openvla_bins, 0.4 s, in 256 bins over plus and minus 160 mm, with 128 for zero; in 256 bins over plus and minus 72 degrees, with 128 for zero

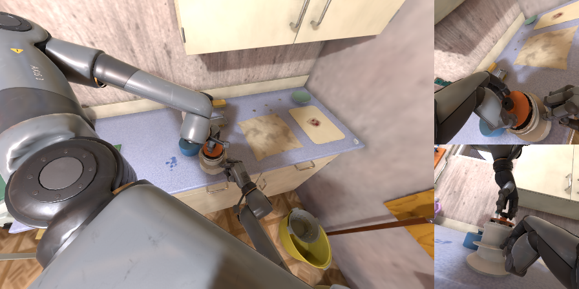R 28 98 655, -60 -16 78, -6 -97 -24, 0, tips 24 44 81, 24 50 125, 6 44 75, -13 40 67. L -18 0 605, -1 60 80, -25 77 -58, 45, tips 17 -16 123, 26 -78 125, 6 -77 124, -13 -40 67. Base. Head 30 54. Camera 646, 0 -59 -81

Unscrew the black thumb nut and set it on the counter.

128 128 128 128 128 128 0 128 128 128 128 128 128 128 128 128 128 128 128 128 128 127 129 155 163 119 128 128 128 128 128 128 128 128 128 128 128 128 128 128 128 128 128
